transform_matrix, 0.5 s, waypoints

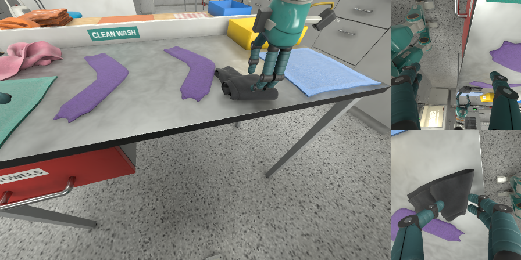R 448 -244 862, 19 -5 -98, -96 17 -20, 44, tips 0 -31 145, 12 30 147, -12 30 147. L 362 240 902, 0 -58 -81, 100 0 0, 126, tips 0 75 145, 12 -74 147, -12 -74 147. Base. Head -15 50. Camera 183 -20 1033, 62 -17 -77, -26 -97 0
right matrix: -0.180 -0.964 0.195 0.448 -0.984 0.172 -0.053 -0.244 0.018 -0.201 -0.979 0.862; gripper: 0.044; thumb: 0.000 -0.031 0.145; index: 0.012 0.030 0.147; middle: -0.012 0.030 0.147
left matrix: 0.000 1.000 -0.003 0.362 0.814 -0.002 -0.580 0.240 -0.580 -0.003 -0.814 0.902; gripper: 0.126; thumb: 0.000 0.075 0.145; index: 0.012 -0.074 0.147; middle: -0.012 -0.074 0.147
base: 0.000 0.000 0.000
head: -0.260 0.873

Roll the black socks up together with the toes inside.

right matrix: -0.183 -0.932 0.312 0.445 -0.983 0.169 -0.074 -0.242 0.016 -0.320 -0.947 0.834; thumb: 0.000 -0.032 0.145; index: 0.012 0.029 0.147; middle: -0.012 0.030 0.146
left matrix: 0.007 1.000 -0.009 0.362 0.819 -0.011 -0.573 0.240 -0.573 -0.003 -0.819 0.903
head: -0.260 0.871
